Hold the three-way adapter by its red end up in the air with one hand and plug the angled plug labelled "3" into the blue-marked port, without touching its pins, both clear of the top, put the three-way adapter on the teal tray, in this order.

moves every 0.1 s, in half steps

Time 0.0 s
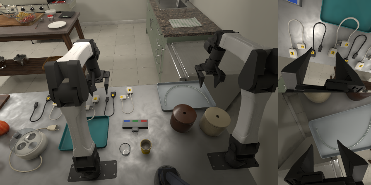C547 R589637377499600498400499493075 L443638366502600499400501492075

L500500500500500500496
R487492495503494503500 L496498500502492501500
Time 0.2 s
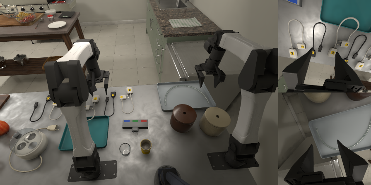C547 R589637377499600498400499493075 L443638366502600499400501492071

R466478484508486508500 L489498500502482501496
R432464470514476512500 L481498499504466502500
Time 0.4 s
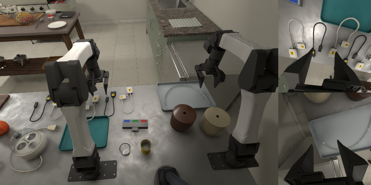C547 R588637376499600498400498491075 L442638366501600499401501490067

R394450452521462517500 L468500498503450503497
R362440441527454524500 L461502495503438503500
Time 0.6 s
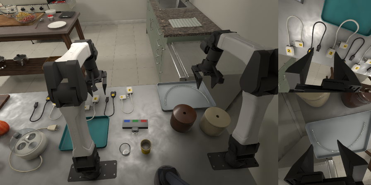C547 R580634373496600502402496482075 L440638366501600499402501480064

R345440436530452527500 L461502495503430503496
R340450432529452529500 L462502497505426504500
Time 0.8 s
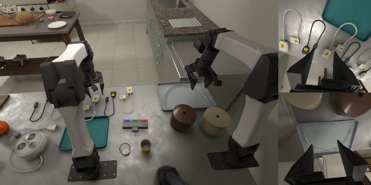C547 R569629367490599508405493469075 L437640365501600498406501465060

R342460433527450529500 L464502498505426504496
R343470435526450530500 L463500500507424505500
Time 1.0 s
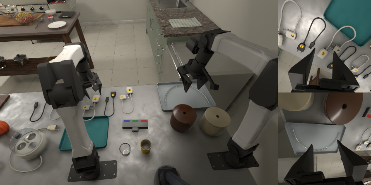C547 R557626362483598512411490456075 L435640365501600498413500451056

R342478437528448531500 L461500499507424505497
R342482437530446532500 L461502499507424505500
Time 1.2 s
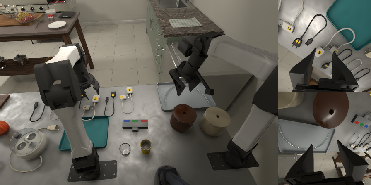C547 R546625356475596514419488443075 L432641364501600498423500437053

R342486437532442533500 L463502500507424505496
R342496441533440531500 L463504500507424505500
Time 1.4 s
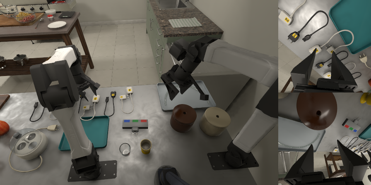C547 R535625351467593516429487431075 L430642364501600499434500425049

R343510444532440528500 L463508500507424505496
R343524444532440528500 L463512500507424505500
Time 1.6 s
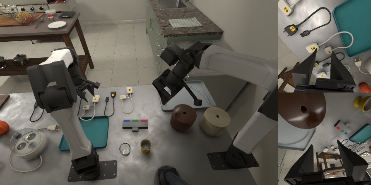C547 R524626345460590516441488420075 L428643363501600499447499415045

R342536437533438531500 L463516500507424505500
R350554438532438533500 L462522502507424505500
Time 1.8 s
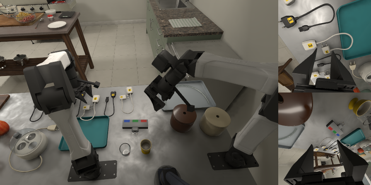C547 R514628340452587515454490412075 L425645362501600499462499407045

R364576446529440534500 L462526504506424507500
R388590467526448530500 L461530506506428507500
